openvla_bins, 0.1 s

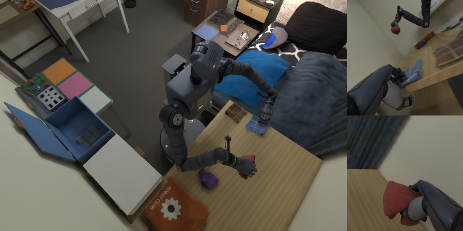R 393 279 985, 39 50 77, 88 6 -48, 18, tips 14 31 125, 21 65 125, 4 64 125, -13 59 122, -28 61 110. L 679 35 1446, -22 83 51, 36 -42 84, 45, tips 15 -19 124, 21 -79 126, 4 -80 125, -13 -76 122, -27 -79 110. Base. Camera 1310, -3 -44 -90

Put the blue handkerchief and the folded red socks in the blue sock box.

128 128 128 128 128 128 40 128 128 128 128 128 128 128 128 128 128 128 128 128 128 128 128 128 127 128 128 128 99 128 127 128 128 128 128 128 128 128 128 129 128 128 128 128 128 128 128
